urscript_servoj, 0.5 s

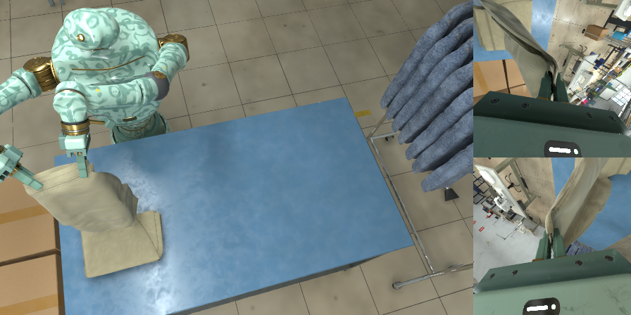R joints 118 48 -63 81 -106 99 87, 574 -227 534, 53 55 -65, -76 -3 -65, 6. L joints 126 -15 -58 45 104 -121 4, 571 -104 537, 61 -16 -78, 79 0 62, 6. Torso joints 306. Base. Camera 1048 144 1497, -39 16 -91, 28 96 6
servoj([2.0549, 0.8367, -1.1037, 1.4208, -1.8546, 1.7289, 1.5167]) # right
rq_move(241) # right
servoj([2.1909, -0.2564, -1.0199, 0.7854, 1.8176, -2.1069, 0.0778]) # left
rq_move(240) # left
set_torso([0.306])
set_base([0.000, 0.000, 0.0000])

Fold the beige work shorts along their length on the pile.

servoj([2.1520, 0.7515, -1.1835, 1.3637, -1.9087, 1.8605, 1.5764]) # right
servoj([2.1762, -0.2062, -0.9508, 0.7647, 1.9396, -2.1644, 0.0395]) # left
